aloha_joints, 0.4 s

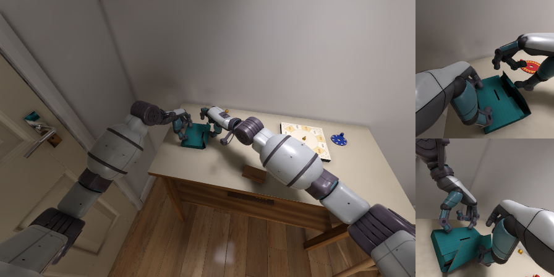R joints 66 26 -61 93 40 -25 20, 769 141 64, 26 50 -83, 65 55 53, 38, tips 22 18 143, 22 98 145, 8 55 93. L joints 41 32 -14 102 44 -67 28, 742 223 33, 0 -43 -90, -100 -1 1, 38, tips 22 -18 143, 22 -98 145, 8 -54 93. Torso joints 479. Base. Head 11 49. Camera 191 15 640, 65 13 -75, 20 -98 0
[0.714, 0.561, -0.252, 1.774, 0.776, -1.161, 0.496, 0.32, 0.022, -0.018, 0.143, 0.022, -0.098, 0.145, 0.008, -0.054, 0.093, 1.147, 0.448, -1.067, 1.622, 0.705, -0.438, 0.344, 0.32, 0.022, 0.018, 0.143, 0.022, 0.098, 0.145, 0.008, 0.055, 0.093, 0.479, 0.000, 0.000, 0.000, 0.200, 0.850]

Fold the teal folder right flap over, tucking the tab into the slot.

[0.710, 0.557, -0.256, 1.764, 0.772, -1.152, 0.491, 0.35, 0.019, -0.016, 0.144, 0.021, -0.101, 0.146, 0.008, -0.054, 0.094, 0.993, 0.297, -0.863, 1.664, 0.347, -0.677, 0.544, 0.32, 0.022, 0.018, 0.143, 0.022, 0.098, 0.145, 0.008, 0.055, 0.093, 0.479, 0.000, 0.000, 0.000, 0.200, 0.849]
